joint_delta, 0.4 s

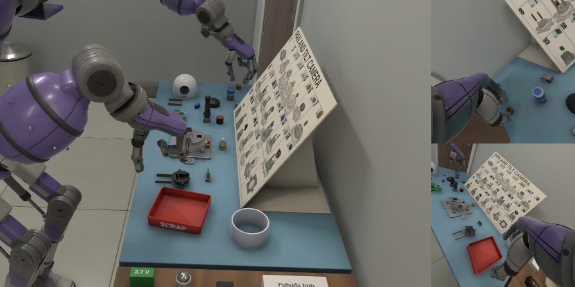R joints 73 50 -19 108 68 -88 -2, 536 -246 153, 0 0 -100, 82 57 -1, 46, tips 15 5 124, 15 88 125, 7 44 74, -10 40 66. L joints 121 66 -108 84 74 -37 28, 605 397 38, 0 0 -100, -100 1 0, 25, tips 15 -27 124, 24 -66 125, 6 -67 125, -10 -40 66. Torso joints 351. Base. Camera 721 -887 633, -11 83 -55, 98 17 6

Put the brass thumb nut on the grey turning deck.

Rt500500500i500500500m500500499r500500500 L487495499494487511516502t500501500i500499500m500499500r500500500
